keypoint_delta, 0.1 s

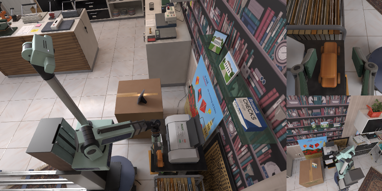R -9 1304 465, 3 62 -78, -100 0 -4, 63. Base. Camera 2116, -7 77 63, 100 10 0

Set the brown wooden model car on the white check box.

R497532500499502501499502501 B500500500
